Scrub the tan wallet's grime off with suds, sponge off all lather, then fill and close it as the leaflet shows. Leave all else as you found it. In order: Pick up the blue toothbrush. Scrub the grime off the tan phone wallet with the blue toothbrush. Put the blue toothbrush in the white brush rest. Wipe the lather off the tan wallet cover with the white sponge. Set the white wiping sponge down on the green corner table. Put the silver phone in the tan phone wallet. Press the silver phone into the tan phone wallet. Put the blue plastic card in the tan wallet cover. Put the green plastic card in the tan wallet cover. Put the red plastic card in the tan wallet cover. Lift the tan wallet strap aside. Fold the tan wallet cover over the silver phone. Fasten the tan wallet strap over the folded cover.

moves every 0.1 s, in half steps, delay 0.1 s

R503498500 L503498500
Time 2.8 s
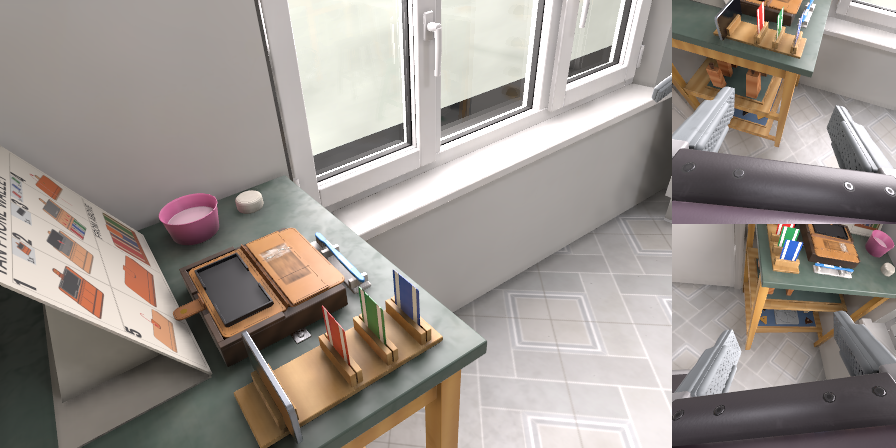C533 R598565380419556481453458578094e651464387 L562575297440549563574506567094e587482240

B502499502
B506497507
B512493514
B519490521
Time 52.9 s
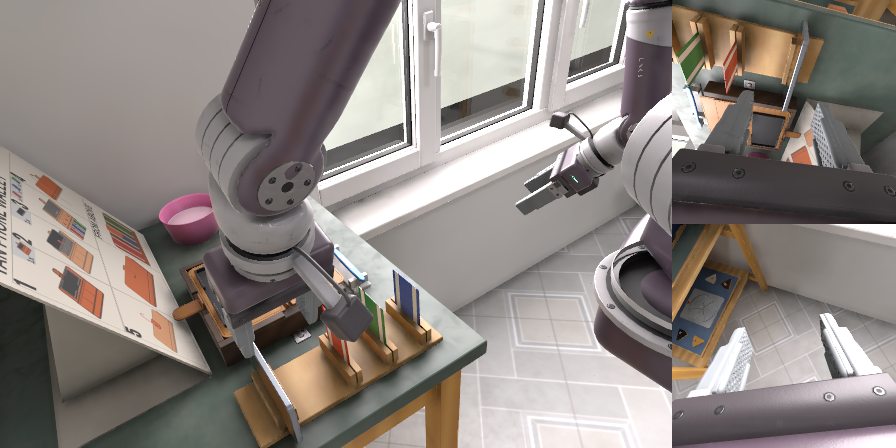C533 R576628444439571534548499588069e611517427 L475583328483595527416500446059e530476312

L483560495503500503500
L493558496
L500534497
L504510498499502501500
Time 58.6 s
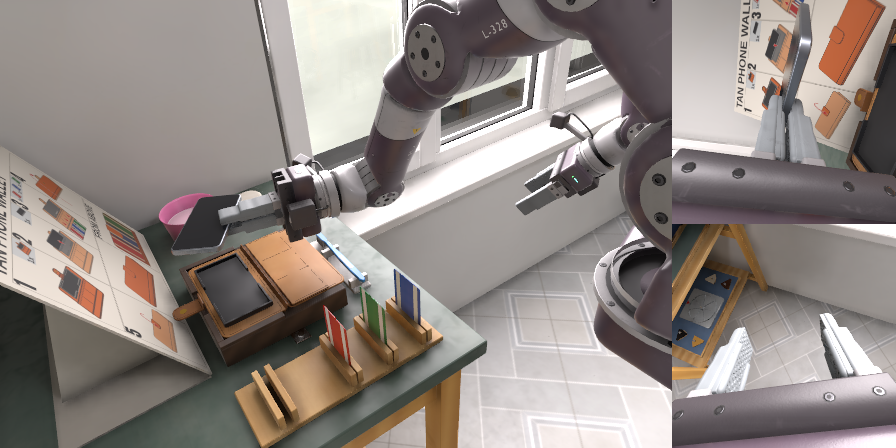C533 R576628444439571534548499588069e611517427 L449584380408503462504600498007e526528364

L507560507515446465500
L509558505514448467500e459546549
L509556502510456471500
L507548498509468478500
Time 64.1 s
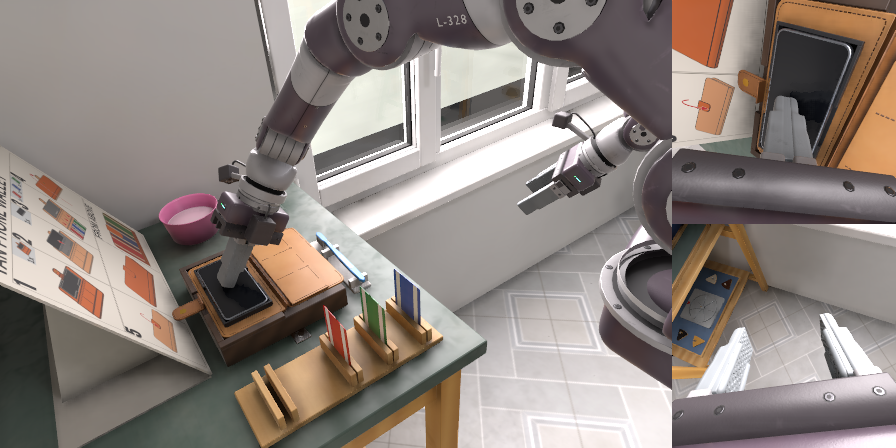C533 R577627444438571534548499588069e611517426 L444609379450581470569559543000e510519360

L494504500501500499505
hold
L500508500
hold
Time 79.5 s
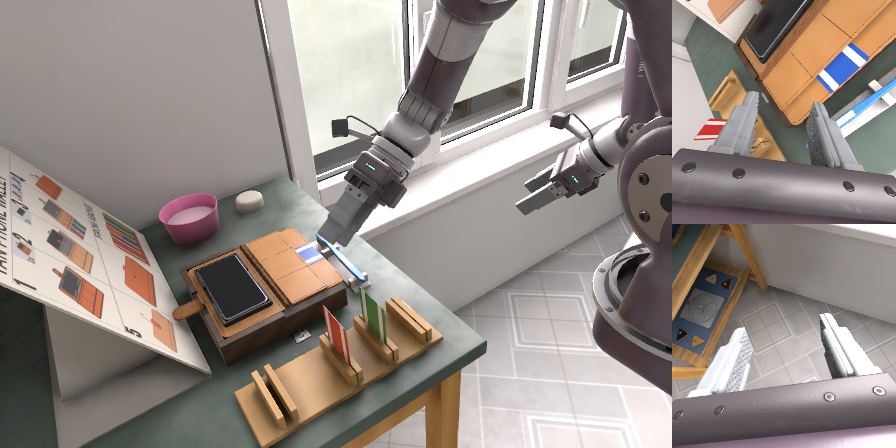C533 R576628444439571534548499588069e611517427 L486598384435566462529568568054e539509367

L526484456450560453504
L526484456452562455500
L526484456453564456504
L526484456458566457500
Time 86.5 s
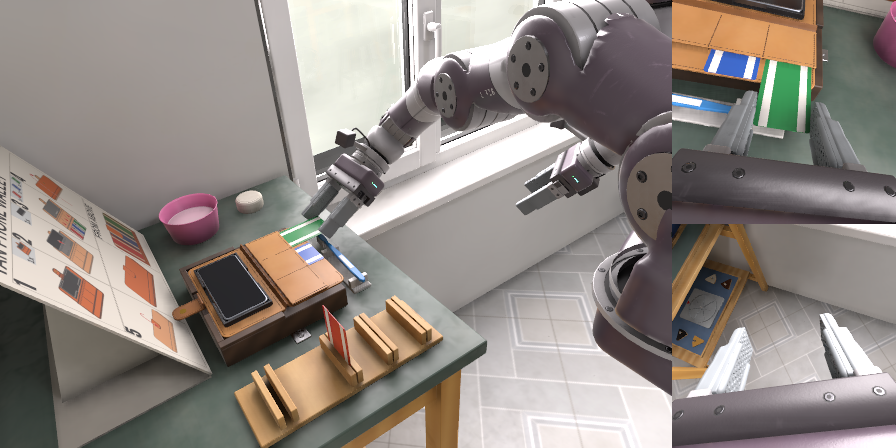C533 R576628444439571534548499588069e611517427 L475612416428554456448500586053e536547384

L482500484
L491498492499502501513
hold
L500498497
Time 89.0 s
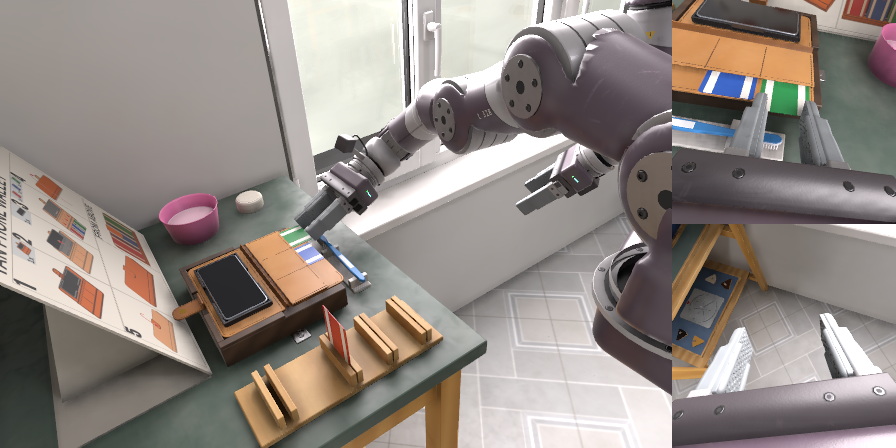C533 R576628444439571534548499588069e611517427 L470611413423543453448501586034e535553383

L490496491506500490500
L494498495504500493500
hold
hold
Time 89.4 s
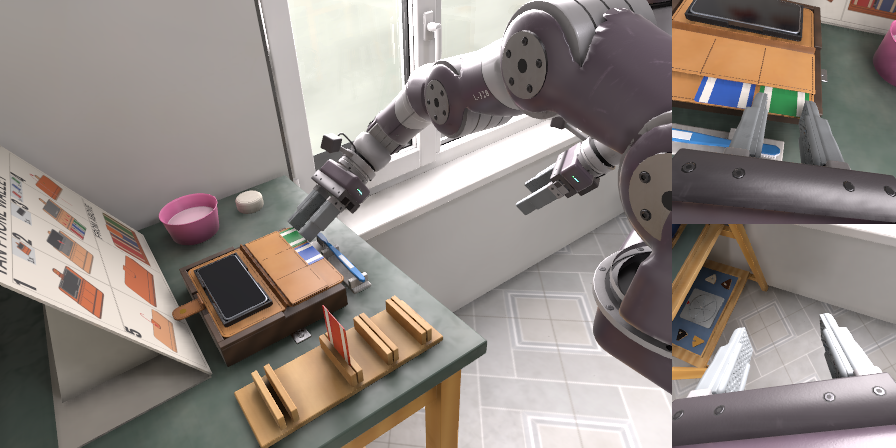C533 R577628444439571534548499588069e611517427 L468611411427551455448501586034e533548382

hold
L503492500
L508482499499502499503
L512462484484514485500
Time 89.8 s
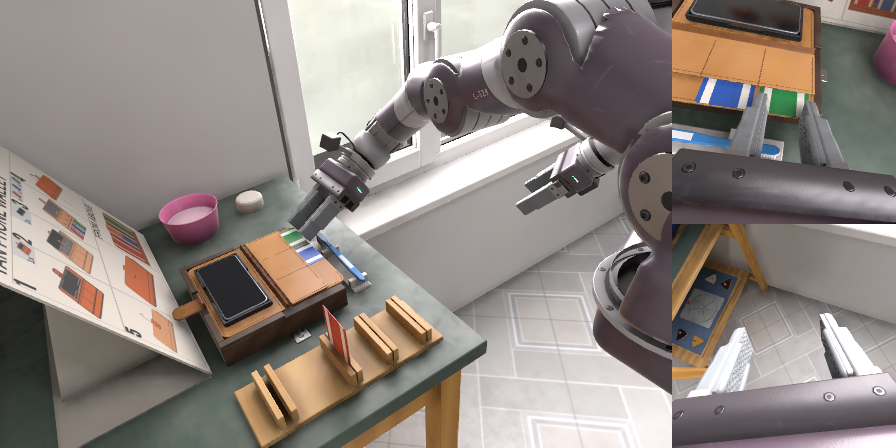C533 R576628444439571534548499588069e611517427 L469610412427552455449502586034e533547382

L516448464466530470504
L519452448452542458500
L520470438446548452504
L520480435445552451500
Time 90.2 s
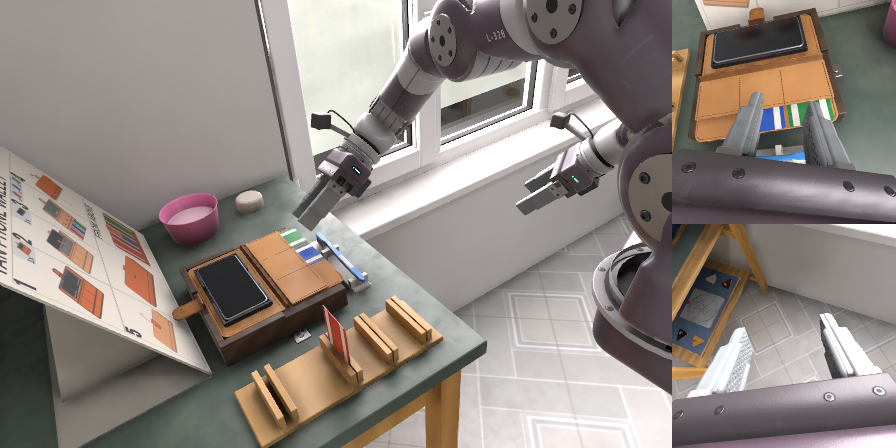C533 R576628444439571534548499588069e611517427 L472601403429557458475535590045e534530378

L520484435445554451504
L523484435446556450500
L523484435447556451504
L523484435450560453500
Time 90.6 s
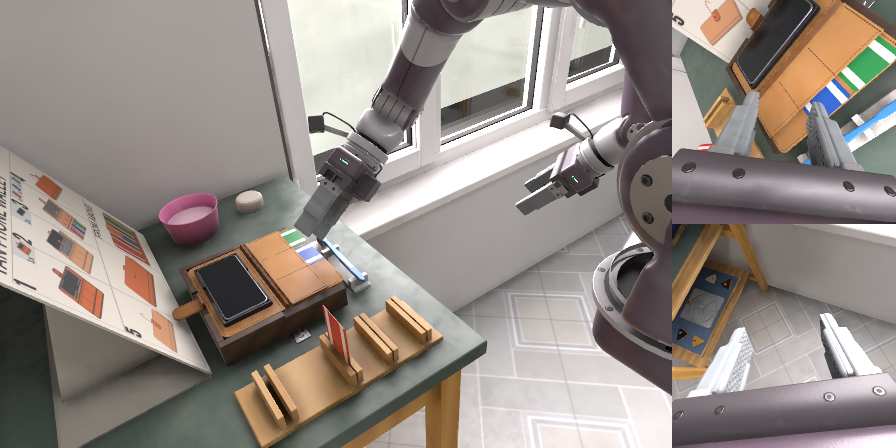C533 R576628444439571534548499588069e611517427 L477598390436566462529567568053e534513369

L523484435450562453504
L521482433452564455500
L520482435453564456505
L520484435455566457500
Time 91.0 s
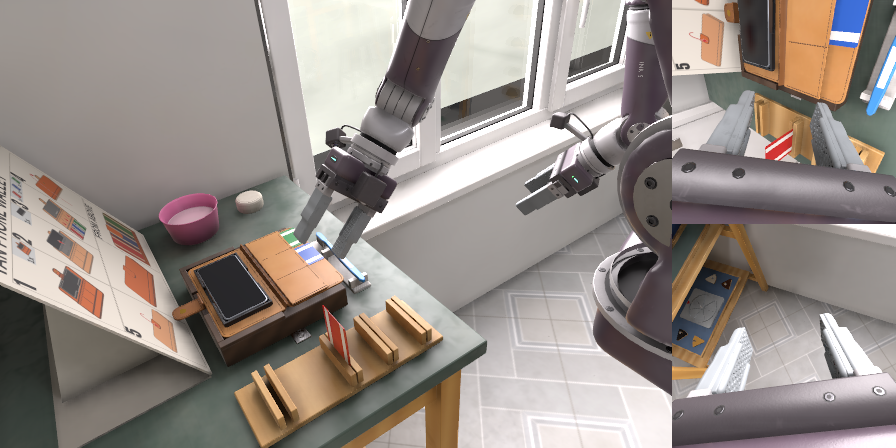C533 R576628444439571534548499588069e611517427 L482595376442574465574565517062e535499360

L522484436458568457504
L523484435459570459500
L523484435459572459504
L522486436461574460500
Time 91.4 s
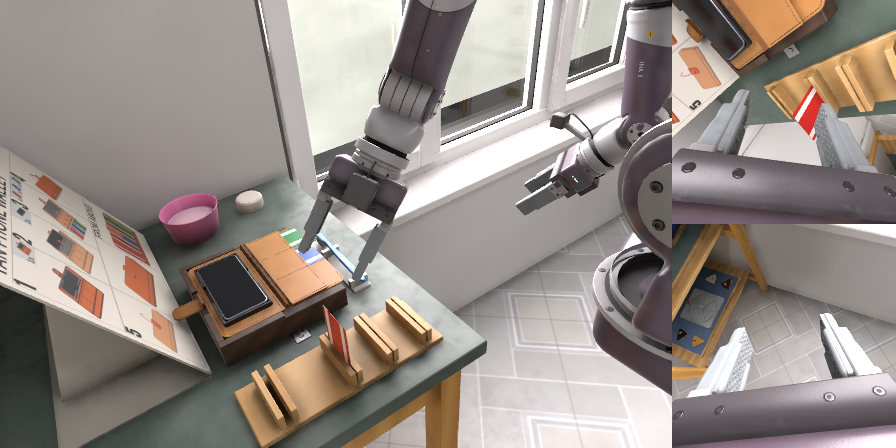C533 R576628444439571534548499588069e611517427 L487592362450581470583536458070e536488350

L520490438467572462500
L517508451473558471500
L512524465480540480500
L506520484491520489500
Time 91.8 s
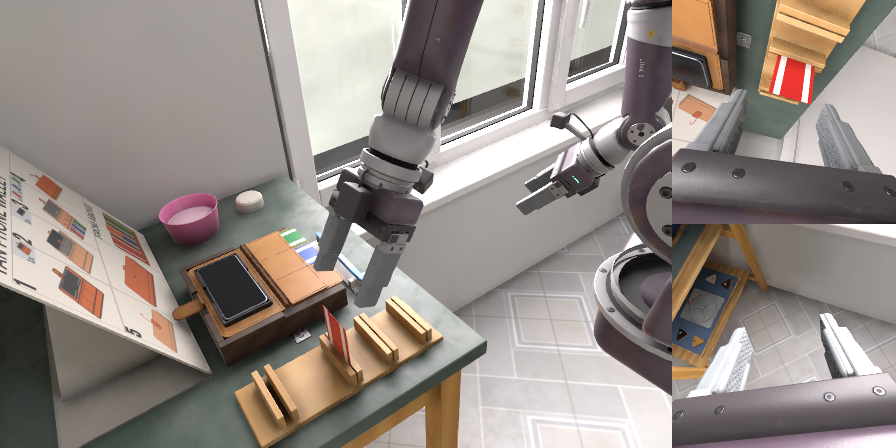C533 R576628444439571534548499588069e611517427 L491593351457586473558503418070e536481342

L502506494497506497500
hold
L503498497500500500500
hold
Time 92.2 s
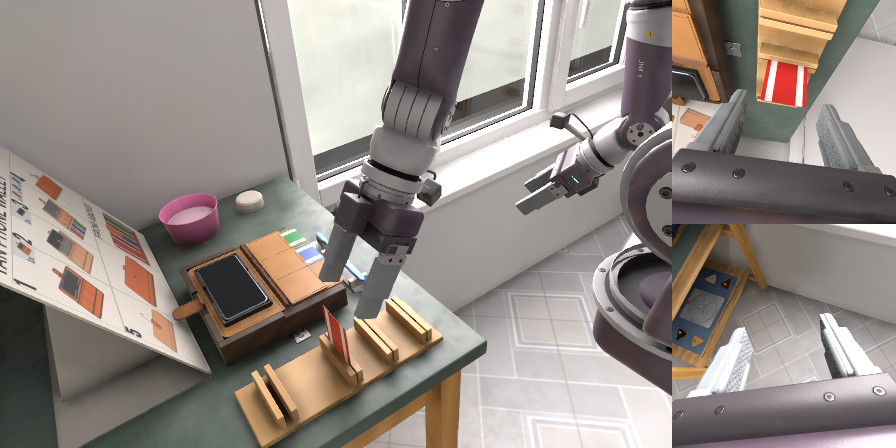C533 R576628444439571534548499588069e611517427 L491594349458587473553500415070e535482343

L499502499
L490524494
L482546487500500500496
L482546484
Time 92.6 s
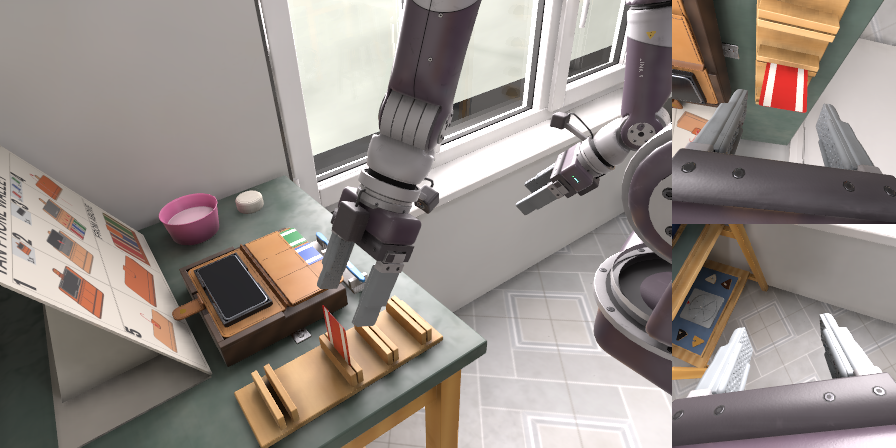C533 R576628444439571534548499588069e611517427 L490598349458587473553499415070e533484343

L485532487
L493516493501500501500
hold
hold
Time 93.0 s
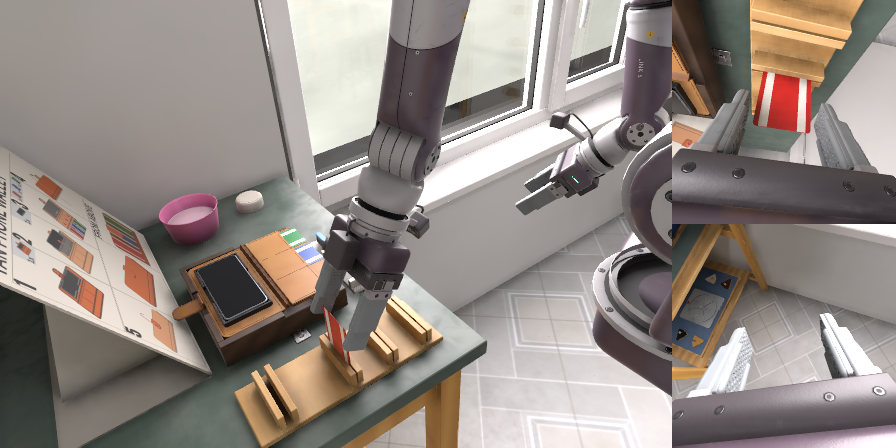C533 R576628444439571534548499588069e611517427 L487605347458587473553500415066e528490345

L501498499500500500496
hold
hold
hold
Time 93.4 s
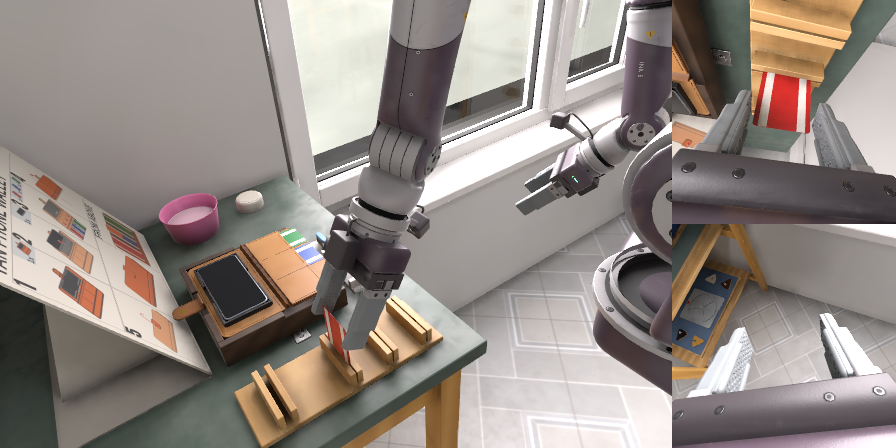C533 R576628444439571534548499588069e611517427 L487604347458587473553500415062e528490345

L501498499500500500487
hold
hold
hold
L501486499
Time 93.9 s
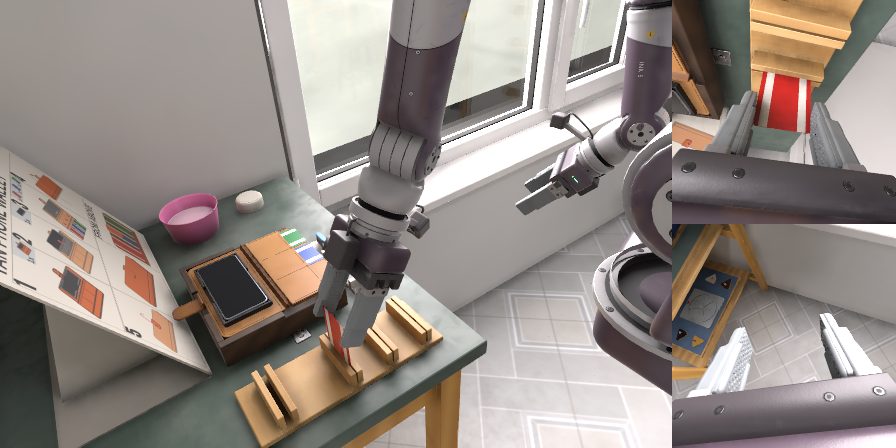C533 R576628444439571534548499588069e611517427 L487604347458587473553499415053e528490345

L501472499
L501458499
L499446501503494503500
L501436508514470515500
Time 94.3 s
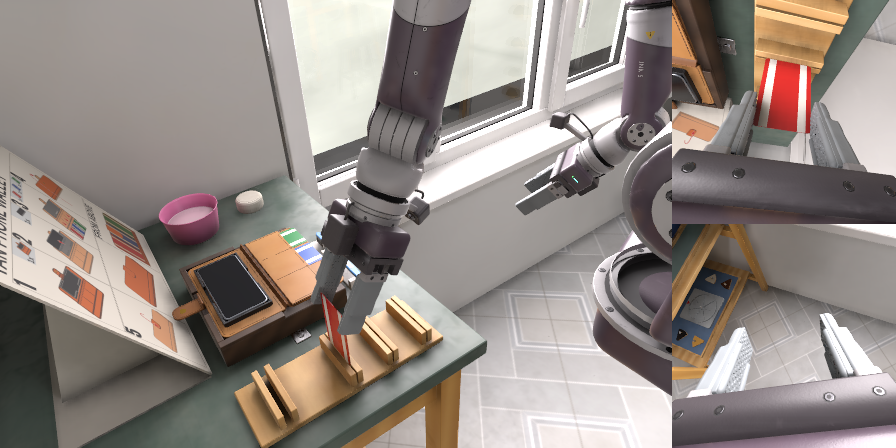C533 R576628444439571534548499588069e611517427 L487598347458587473553500415053e530486343

L503434518523444528500
L506444535530432535500
L509460550536430537500
L511474560541432539500
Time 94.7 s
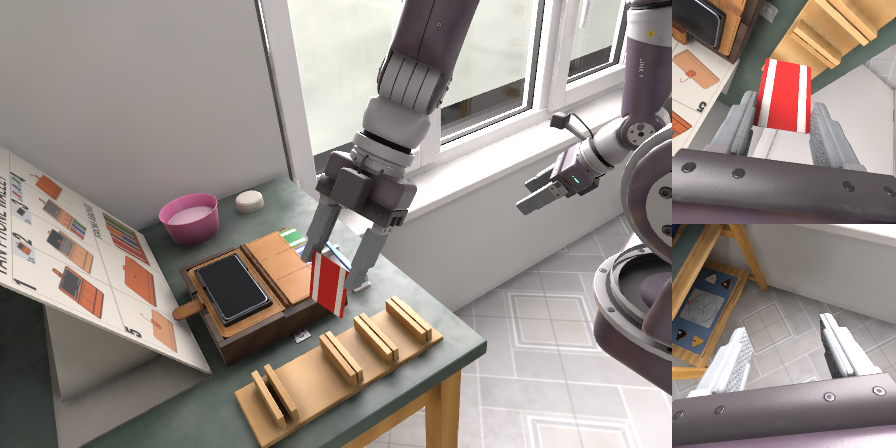C533 R576628444439571534548499588069e611517427 L488585353451582471579528446053e538479340

L511482563542436537500
L511488563543438538500
L511492563546436538500
L511500560549438538500
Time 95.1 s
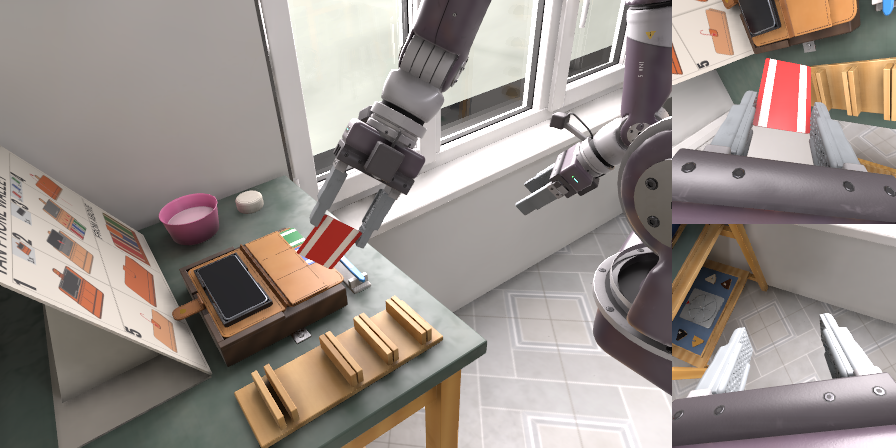C533 R576628444439571534548499588069e611517427 L490581367442576469579561502053e542483346

L511508557549440538500
L510516555549440538500
L509524550551440539500
L507534543552440538500
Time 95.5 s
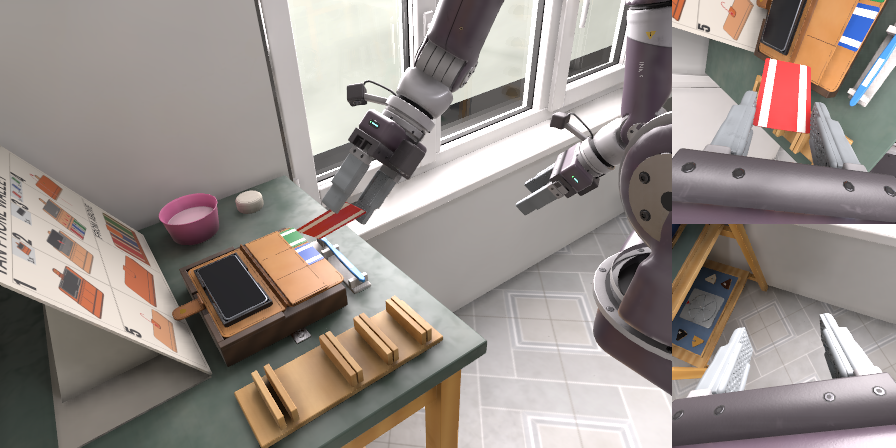C533 R576628444439571534548499588069e611517427 L492584380436569467545569556053e544491355

L508542536552442538500
L507546528552442538500
L506546524553442539500
L503548521552444541500
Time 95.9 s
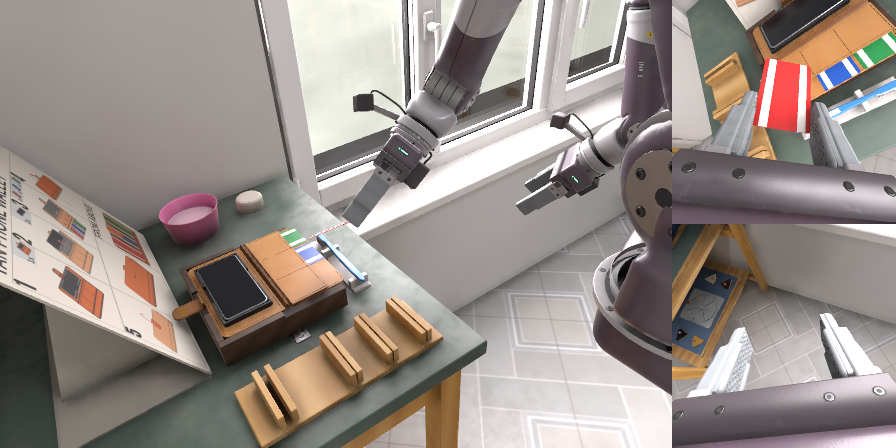C533 R576628444439571534548499588069e611517427 L493593388432563463494546589053e545503365

L504550520551446539500
L505548512543456533500
L503542505533468526500
L501524501519482514500
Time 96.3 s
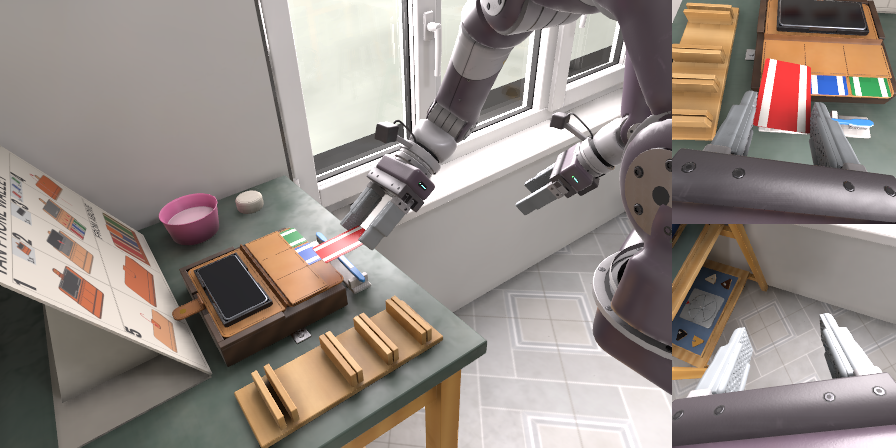C533 R576628444439571534548499588069e611517427 L494604392430557457453508588053e545518372

hold
L500500497
hold
L500500497
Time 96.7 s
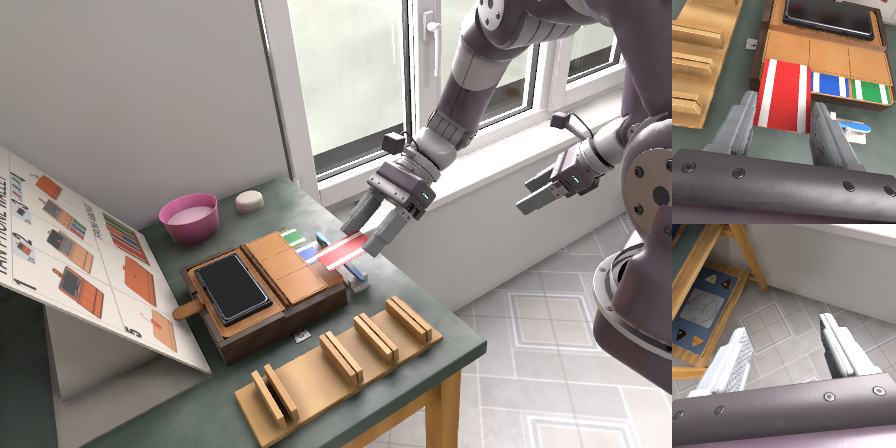C533 R576628444439571534548499588069e611517427 L494606392430557457448501586053e545521373

L500514497
L501526496
L500524497
L500516497500500500500
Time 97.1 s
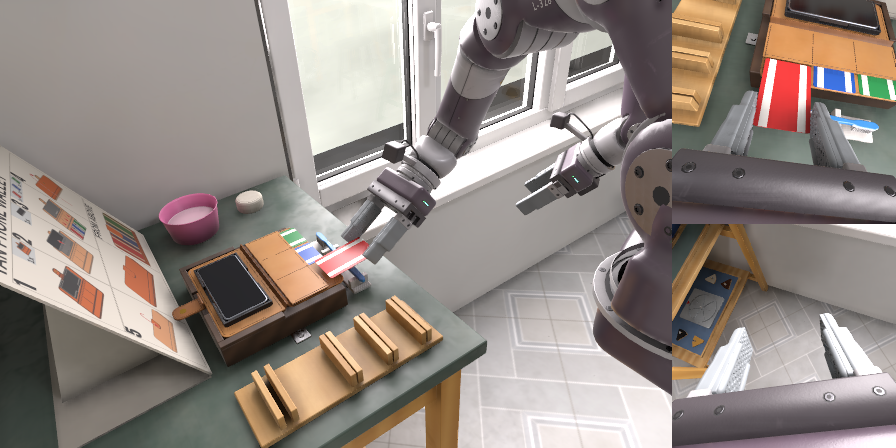C533 R576628444439571534548499588069e611517427 L494610392430556457448501586053e545524374

L494510495
L490506491497500503500
L485504490497500503500
L481502488499500504500
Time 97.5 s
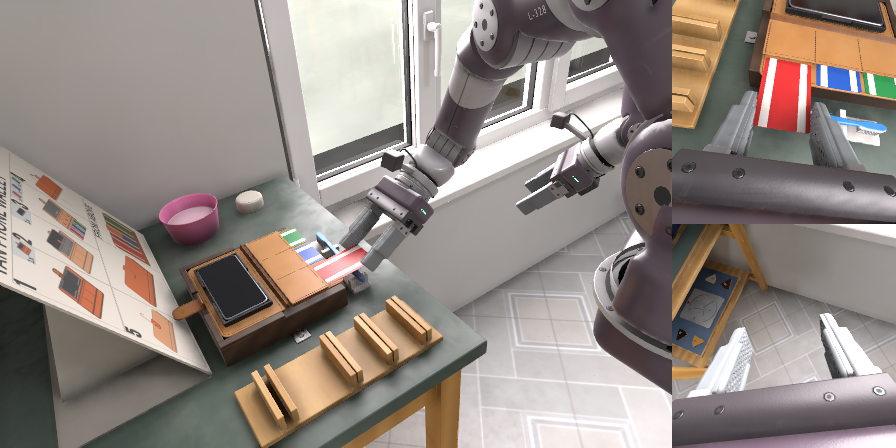C533 R576628444439571534548499588069e611517427 L492612391429554456448501586053e544527375

L478502483498500506500
L476502482498500506500
L482500487497500503500
L491498492499500501513
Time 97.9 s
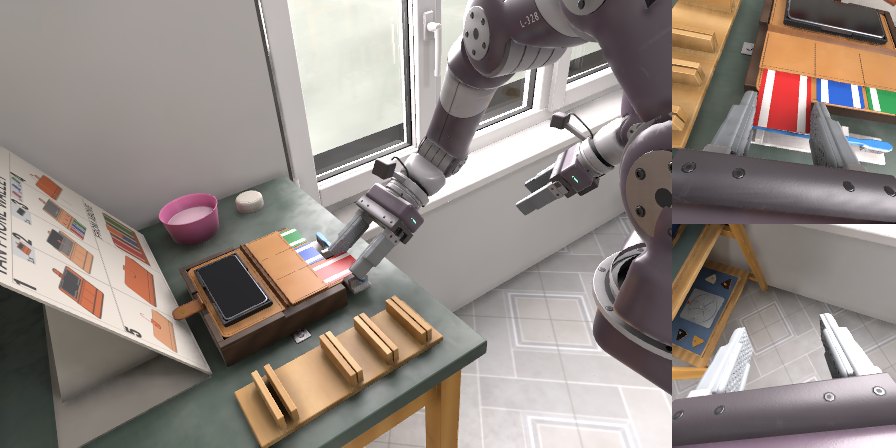C533 R576628444439571534548499588069e611517427 L487613388427551455448501586053e542528374

hold
L497498497
hold
L504498501499500501500
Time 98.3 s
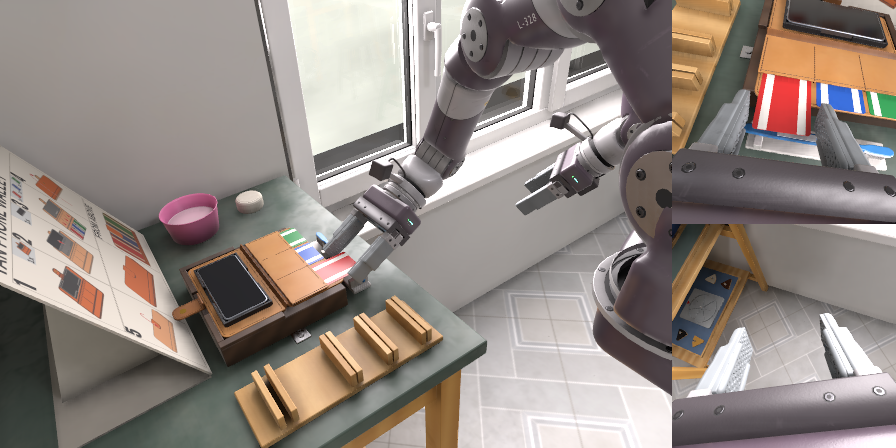C533 R576628444439571534548499588069e611517427 L487613388427551455448501585066e541529374

L523494510496500507500
L541490520492500512500
L535492518490500515500
L517496507492500515500
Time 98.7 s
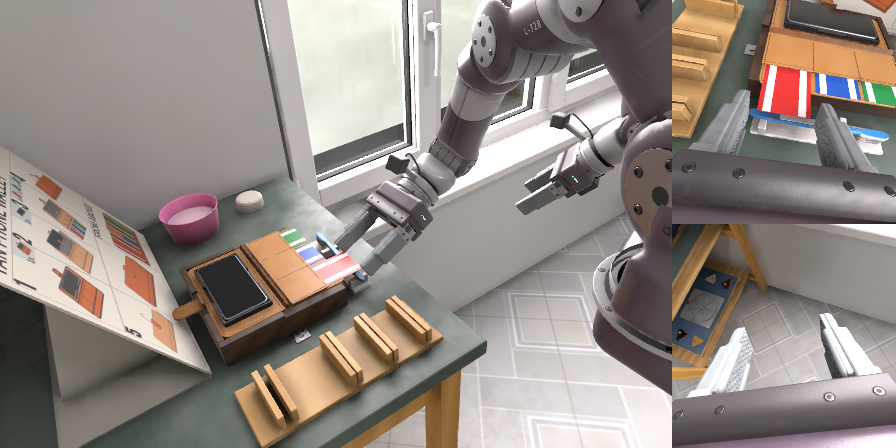C533 R576628444439571534548499588069e611517427 L492611391424544453448501585066e545531376

L506500500495500509500
hold
L499498499
L499498499500500500468
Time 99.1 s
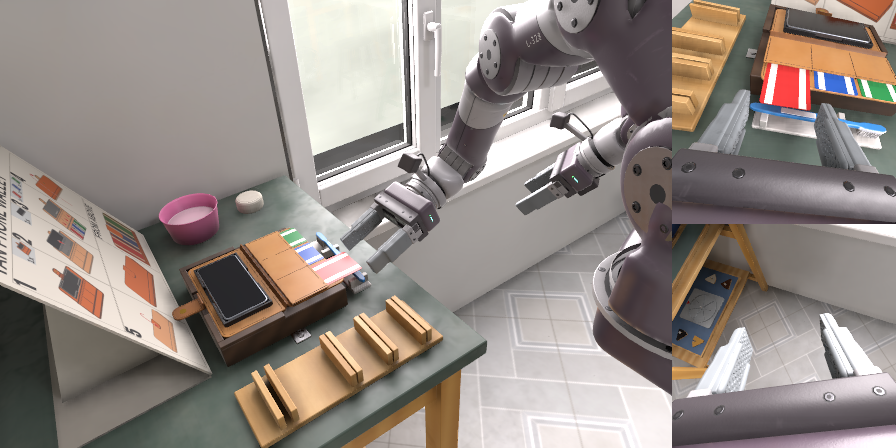C533 R576628444439571534548499588069e611517427 L493611392422538451448502585066e547535378

hold
hold
hold
L498498496
L490498491
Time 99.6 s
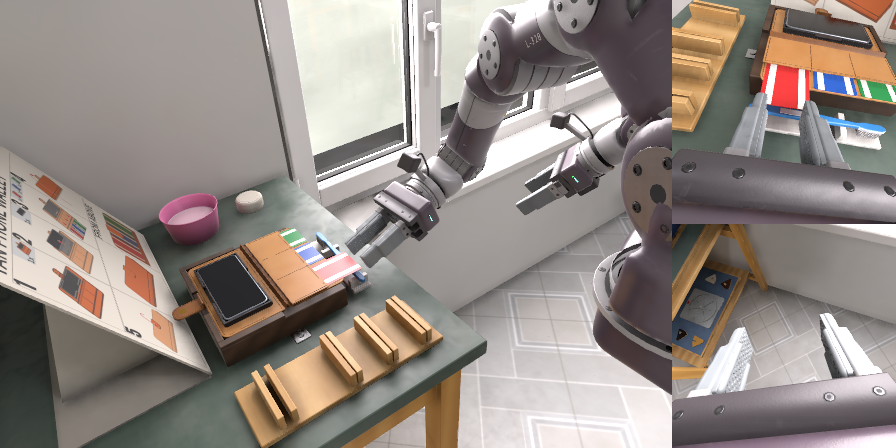C533 R576628444439571534548499588069e611517427 L493611392422538451448502585034e547536378

L476500484
Re499500501 L468500479503500497500e482498478
L466498478505500494500
L473498482506500490500
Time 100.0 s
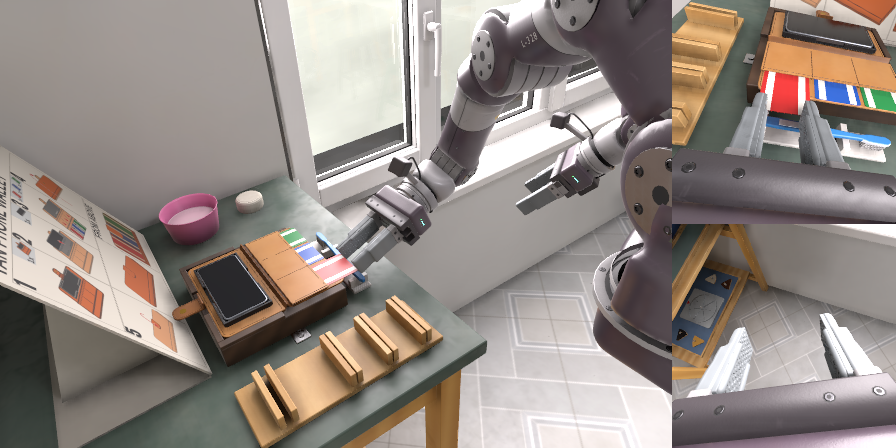C533 R576628444439571534548499588069e611517427 L489612389422539451448502585034e544535376

L482498487508500488500
L488496489508500488500
L490496491506500490500
hold
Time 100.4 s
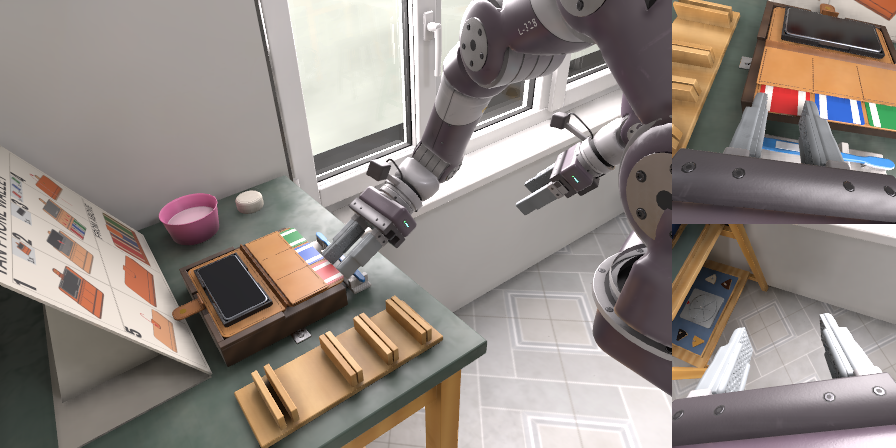C533 R576628444439571534548499588069e611517427 L484611386425548454448501585034e541530372

L494500495501500499500
hold
hold
L501494499
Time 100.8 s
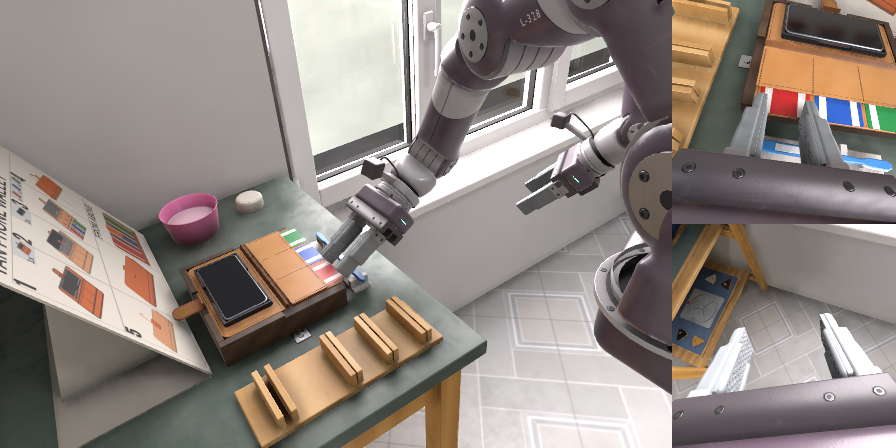C533 R577628444439571534548499588069e611517427 L484611386427551455448501586034e540528371

L504486504497502497508
L502474515482514484500
L494468524465528467511
L486476531456538456500
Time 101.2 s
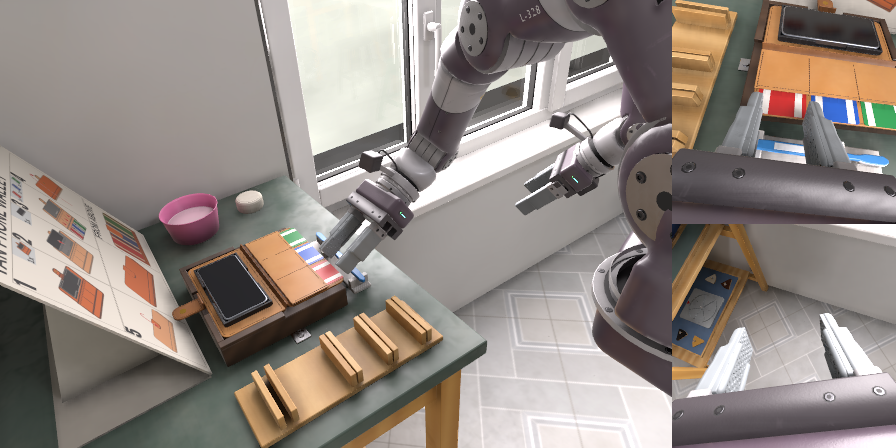C533 R576628444439571534548499588069e611517427 L484608387428552455452509587042e540526372

L479488532453544453511
L475492531455550452500
L475496531456550453506
L480502525464544463500
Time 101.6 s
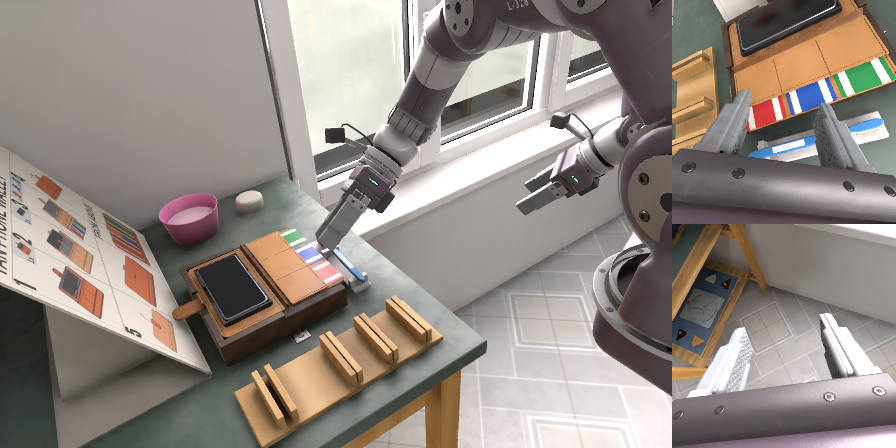C533 R576628444439571534548499588069e611517427 L480605395434562458491550586064e536521373

L487508518474534472500
L494506510486520485500
hold
hold
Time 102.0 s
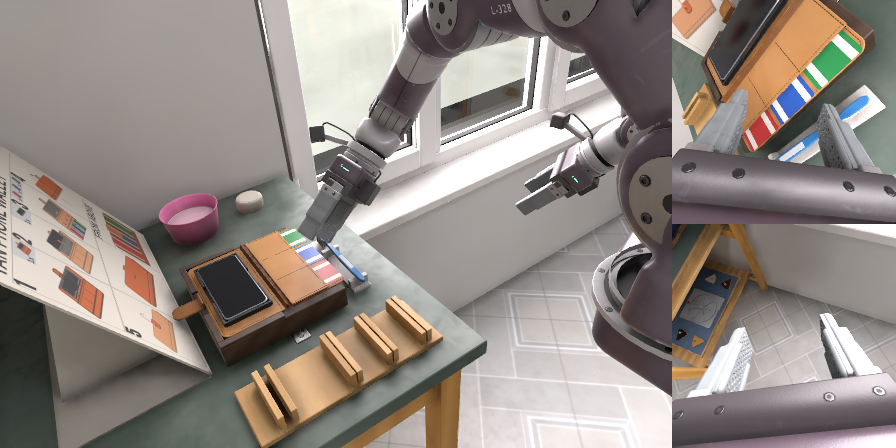C533 R576628444439571534548499588069e611517427 L477606399438568460524565572070e533521375

hold
L491508489
L482518481499500501500
L479520481
